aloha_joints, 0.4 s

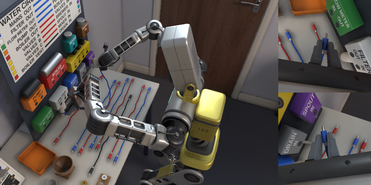R joints 112 24 -115 89 -109 85 -60, 578 -188 159, 49 -43 -76, -78 -61 -15, 13. L joints 113 20 -115 88 -107 87 -59, 574 169 161, 48 44 -76, 78 -61 14, 13. Torso joints 349. Base. Camera -33 853 1265, 22 -63 -75, -94 -35 2
[1.971, 0.356, -2.014, 1.530, -1.863, 1.511, -1.026, 0.11, 1.961, 0.417, -2.010, 1.558, -1.904, 1.488, -1.045, 0.11, 0.349, 0.000, 0.000, 0.000]

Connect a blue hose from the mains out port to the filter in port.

[2.004, 0.452, -2.004, 1.674, -1.948, 1.299, -1.164, 0.00, 1.971, 0.473, -1.971, 1.679, -1.984, 1.308, -1.164, 0.00, 0.349, 0.000, 0.000, 0.000]
